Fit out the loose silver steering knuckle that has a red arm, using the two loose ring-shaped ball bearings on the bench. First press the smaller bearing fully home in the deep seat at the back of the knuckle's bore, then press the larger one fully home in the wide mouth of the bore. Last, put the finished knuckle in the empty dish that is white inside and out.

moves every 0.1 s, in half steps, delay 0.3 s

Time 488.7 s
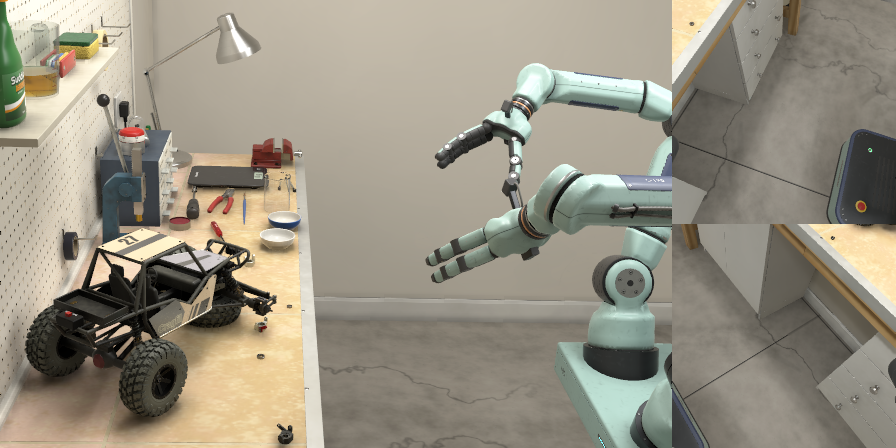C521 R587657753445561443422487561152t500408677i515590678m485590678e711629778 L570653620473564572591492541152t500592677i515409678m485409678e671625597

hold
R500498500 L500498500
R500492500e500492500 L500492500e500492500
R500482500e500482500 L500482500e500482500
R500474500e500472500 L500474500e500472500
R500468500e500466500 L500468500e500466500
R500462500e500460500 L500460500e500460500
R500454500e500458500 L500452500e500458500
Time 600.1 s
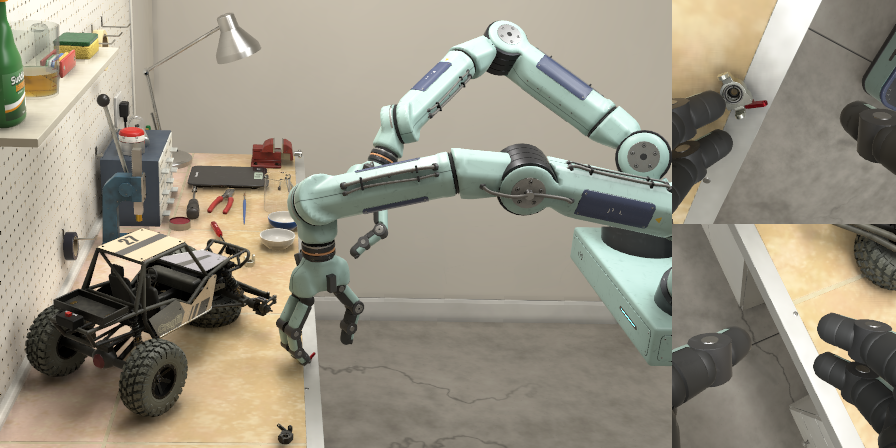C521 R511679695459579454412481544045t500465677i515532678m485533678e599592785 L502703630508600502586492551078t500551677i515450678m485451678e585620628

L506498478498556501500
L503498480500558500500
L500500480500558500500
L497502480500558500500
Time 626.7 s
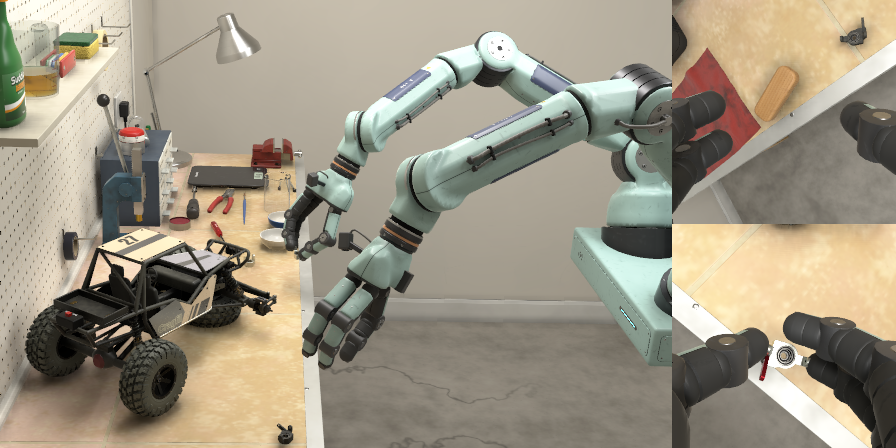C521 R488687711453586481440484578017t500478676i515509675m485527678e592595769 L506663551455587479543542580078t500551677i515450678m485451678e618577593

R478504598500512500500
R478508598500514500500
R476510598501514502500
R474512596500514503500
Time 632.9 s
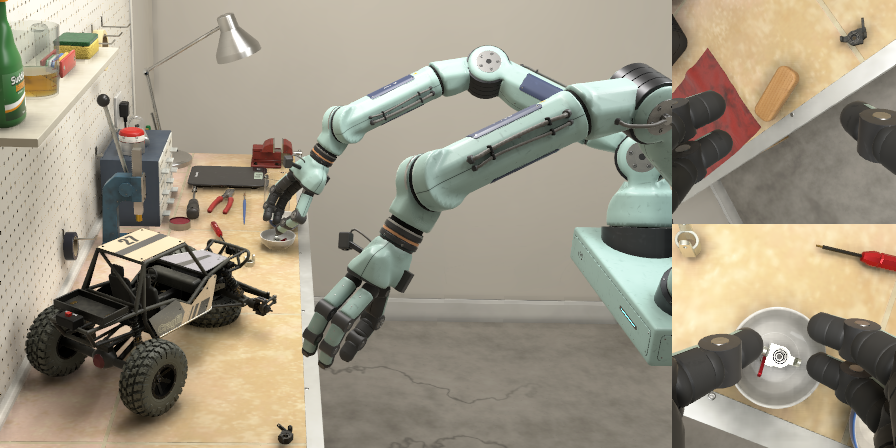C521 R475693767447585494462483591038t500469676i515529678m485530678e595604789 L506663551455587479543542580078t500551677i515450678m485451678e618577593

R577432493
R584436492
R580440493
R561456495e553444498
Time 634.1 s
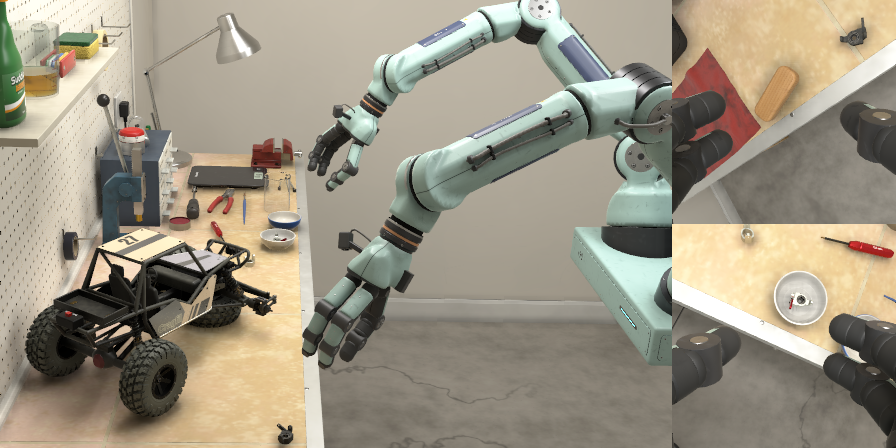C521 R502665764447585494462483591060t500458677i515540678m485541678e618575792 L506663551455587479543542580078t500551677i515450678m485451678e618577593

hold
hold
hold
hold
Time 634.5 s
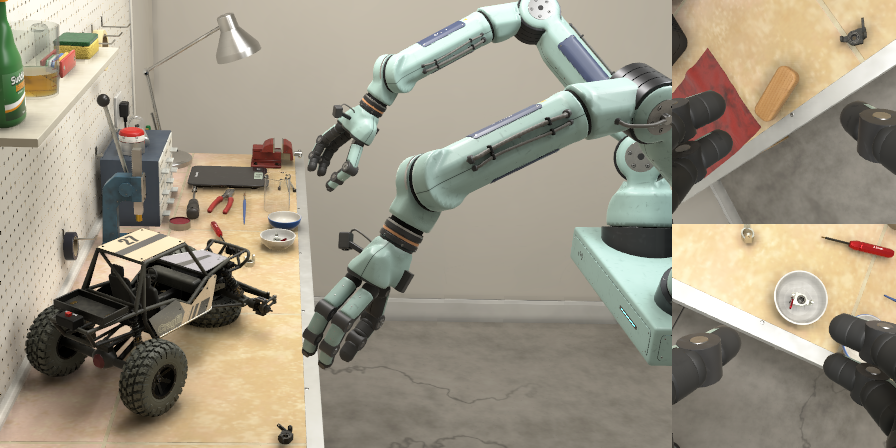C521 R502665764448585494462483591060t500458677i515540678m485541678e618576792 L506663551455587479543542580078t500551677i515450678m485451678e618577593

hold
hold
hold
hold
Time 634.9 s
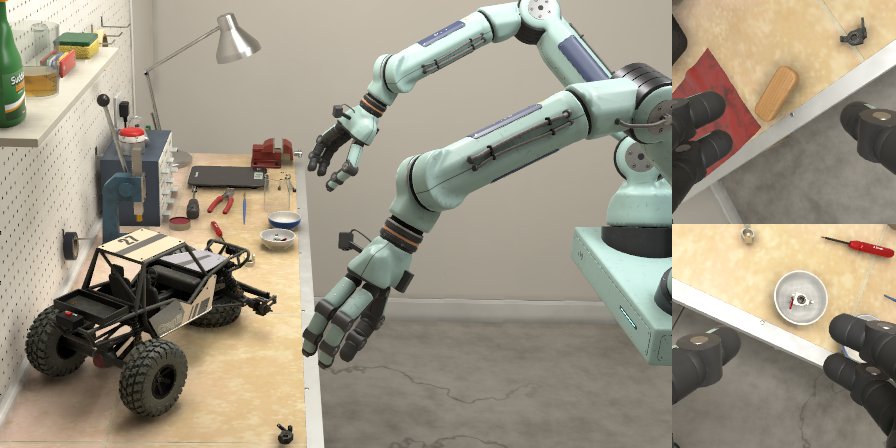C521 R502665764448585494462483591060t500458677i515540678m485541678e618576792 L506663551455587479543542580078t500551677i515450678m485451678e618577593

done
